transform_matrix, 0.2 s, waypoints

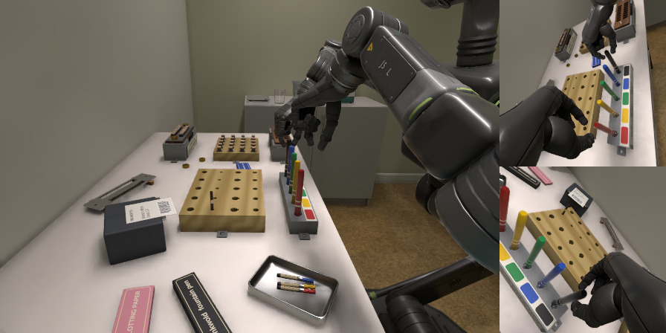R 411 -161 145, 0 0 -100, 92 39 0, 9, tips 15 30 124, 15 64 125, 6 43 73, -10 40 66, -22 40 59. L 388 78 223, 0 0 -100, -58 81 0, 6, tips 15 -32 125, 15 -61 125, 7 -44 75, -9 -41 66, -21 -39 60. Base. Camera 522 641 402, 1 -92 -39, -100 -1 1
right matrix: -0.385 0.923 -0.004 0.411 0.923 0.385 -0.001 -0.161 0.001 -0.004 -1.000 0.145; gripper: 0.009; thumb: 0.015 0.030 0.124; index: 0.015 0.064 0.125; middle: 0.006 0.043 0.073; ring: -0.010 0.040 0.066; little: -0.022 0.040 0.059
left matrix: -0.814 -0.580 0.000 0.388 -0.580 0.814 0.002 0.078 -0.002 0.002 -1.000 0.223; gripper: 0.006; thumb: 0.015 -0.032 0.125; index: 0.015 -0.061 0.125; middle: 0.007 -0.044 0.075; ring: -0.009 -0.041 0.066; little: -0.021 -0.039 0.060
base: 0.000 0.000 0.000

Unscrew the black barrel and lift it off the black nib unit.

right matrix: 0.047 0.999 -0.003 0.412 0.999 -0.047 -0.002 -0.161 -0.002 -0.003 -1.000 0.145; middle: 0.006 0.044 0.075; ring: -0.010 0.040 0.065; little: -0.022 0.039 0.060
left matrix: -0.814 -0.580 0.001 0.388 -0.580 0.814 0.001 0.078 -0.001 0.000 -1.000 0.223; thumb: 0.015 -0.032 0.124; index: 0.015 -0.062 0.125; middle: 0.006 -0.044 0.074
